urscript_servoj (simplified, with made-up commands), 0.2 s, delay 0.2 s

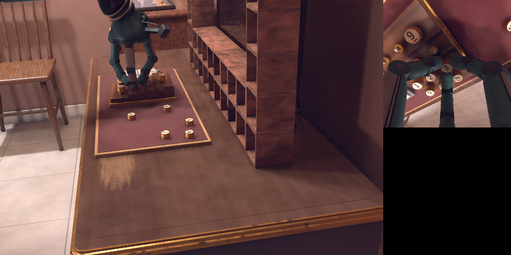R joints 44 -5 93 13 -50 160, 334 -221 821, 0 0 -100, -87 49 0, 17, tips 0 -17 151, 13 8 150, -16 9 152. Torso joints 804. Base. Camera -482 -825 1143, 80 45 -41, 47 -88 -5
servoj([0.7707, -0.0835, 1.6231, 0.2212, -0.8679, 2.7928])
rq_move(226)
set_thumb([0.000, -0.017, 0.151])
set_index([0.013, 0.008, 0.150])
set_middle([-0.016, 0.009, 0.152])
set_torso([0.804])
set_base([0.000, 0.000, 0.0000])

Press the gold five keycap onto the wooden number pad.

servoj([0.7884, -0.0831, 1.6948, 0.2031, -0.9383, 2.8230])
rq_move(208)
set_thumb([0.000, -0.021, 0.153])
set_index([0.018, 0.011, 0.151])
set_middle([-0.019, 0.011, 0.153])
